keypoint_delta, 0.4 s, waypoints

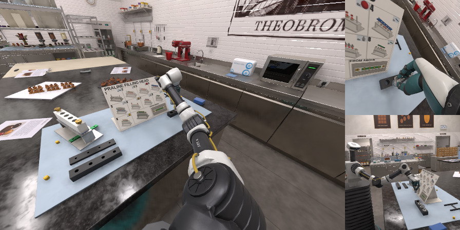R 8 390 748, 0 100 1, 7 0 100, 7, tips 15 34 124, 23 56 125, 6 56 125, -10 40 59, -21 40 53. Base. Head -58 34. Camera 563, 2 58 81, 100 -3 0

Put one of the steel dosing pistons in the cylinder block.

R502405475503500507502500493t501513496i499494498m500494497r500501499l500501498 B500500500 E503500
